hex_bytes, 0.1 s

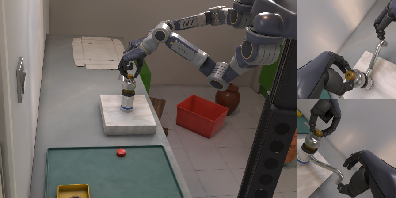R 2 676 1653, -29 94 -18, -80 -34 -49, 46, tips 15 16 124, 24 77 126, 6 78 126, -10 40 67, -22 40 59. L -2 659 1479, 1 100 1, 98 -1 -20, 27, tips 15 -26 125, 24 -68 125, 6 -68 125, -10 -41 61, -22 -40 55. Base. Camera 884, 5 46 89, 99 -11 0

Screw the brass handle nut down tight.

8008008008008008008538008008008008008008008008008008008008008008008047FE800801807553B5D800800800800800800800800800800800800800800800800800800
